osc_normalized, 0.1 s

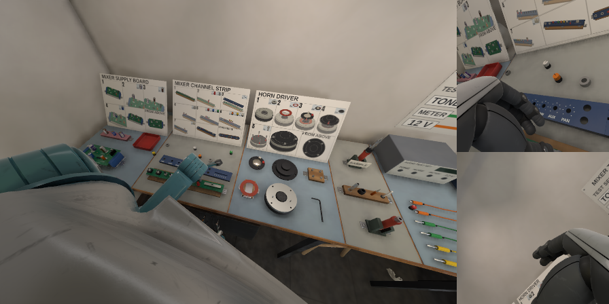R 439 -299 448, 0 100 10, 100 0 2, 96, tips 15 -12 123, 21 106 124, 4 106 125. L 310 364 70, 8 -4 -100, -33 -94 1, 22, tips 16 -28 125, 24 -65 126, 6 -64 125. Base. Head 35 50. Camera 97 45 640, 53 37 -77, 57 -82 0

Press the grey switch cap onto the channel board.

[0.000, 0.000, 0.000, 0.000, 0.000, 0.000, -1.00, 0.000, 0.000, 0.000, 0.000, 0.000, 0.000, 0.000, 0.000, 0.000, -0.001, -0.001, 0.004, 0.000, 0.000, 0.000, 0.53, 0.000, -0.009, -0.003, 0.000, 0.000, 0.000, 0.000, 0.000, 0.000, 0.000, 0.000, 0.000, 0.000, 0.000]
